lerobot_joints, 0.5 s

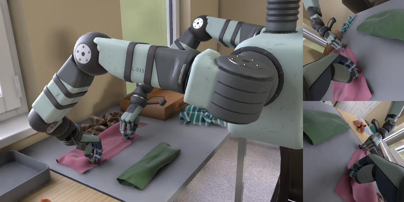R joints 106 14 26 77 -15 -31 -87, 536 -46 759, 2 8 -100, 2 100 8, 0, tips 11 42 100, 17 42 103, 2 51 106, -10 43 103. L joints 105 7 -12 69 -60 -27 -65, 534 148 758, 0 -7 -100, -3 100 -7, 0, tips 13 -39 102, 18 -49 105, 3 -48 104, -11 -44 102. Torso joints 643. Base. Camera -79 681 1223, 55 -77 -33, -82 -57 -4
{"right_j1.pos": 105.6, "right_j2.pos": 13.7, "right_j3.pos": 26.3, "right_j4.pos": 77.1, "right_j5.pos": -14.8, "right_j6.pos": -31.4, "right_j7.pos": -87.0, "right_grip.pos": 0, "right_thumb_x.pos": 10.6, "right_thumb_y.pos": 42.2, "right_thumb_z.pos": 100.4, "right_index_x.pos": 17.1, "right_index_y.pos": 41.9, "right_index_z.pos": 103.0, "right_middle_x.pos": 2.3, "right_middle_y.pos": 50.5, "right_middle_z.pos": 105.6, "right_ring_x.pos": -10.2, "right_ring_y.pos": 43.3, "right_ring_z.pos": 102.5, "left_j1.pos": 105.4, "left_j2.pos": 7.1, "left_j3.pos": -12.0, "left_j4.pos": 68.5, "left_j5.pos": -59.7, "left_j6.pos": -27.2, "left_j7.pos": -64.9, "left_grip.pos": 0, "left_thumb_x.pos": 13.4, "left_thumb_y.pos": -38.7, "left_thumb_z.pos": 101.7, "left_index_x.pos": 18.5, "left_index_y.pos": -48.8, "left_index_z.pos": 104.8, "left_middle_x.pos": 3.2, "left_middle_y.pos": -47.7, "left_middle_z.pos": 104.3, "left_ring_x.pos": -10.7, "left_ring_y.pos": -44.2, "left_ring_z.pos": 102.2, "t1.pos": 643.3, "forward.pos": 0.0, "left.pos": 0.0, "turn_left.pos": 0.0}

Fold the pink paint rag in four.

{"right_j1.pos": 105.2, "right_j2.pos": 13.5, "right_j3.pos": 26.2, "right_j4.pos": 76.8, "right_j5.pos": -14.8, "right_j6.pos": -31.4, "right_j7.pos": -87.0, "right_grip.pos": 0, "right_thumb_x.pos": 14.7, "right_thumb_y.pos": 51.2, "right_thumb_z.pos": 96.1, "right_index_x.pos": 16.8, "right_index_y.pos": 36.9, "right_index_z.pos": 100.6, "right_middle_x.pos": 3.9, "right_middle_y.pos": 43.3, "right_middle_z.pos": 102.3, "right_ring_x.pos": -10.2, "right_ring_y.pos": 43.2, "right_ring_z.pos": 102.5, "left_j1.pos": 105.1, "left_j2.pos": 7.1, "left_j3.pos": -11.9, "left_j4.pos": 68.3, "left_j5.pos": -59.6, "left_j6.pos": -27.2, "left_j7.pos": -65.0, "left_grip.pos": 0, "left_thumb_x.pos": 14.5, "left_thumb_y.pos": -50.7, "left_thumb_z.pos": 96.2, "left_index_x.pos": 17.1, "left_index_y.pos": -38.4, "left_index_z.pos": 100.5, "left_middle_x.pos": 3.5, "left_middle_y.pos": -43.3, "left_middle_z.pos": 102.3, "left_ring_x.pos": -10.7, "left_ring_y.pos": -45.0, "left_ring_z.pos": 102.1, "t1.pos": 643.2, "forward.pos": 0.0, "left.pos": 0.0, "turn_left.pos": 0.0}
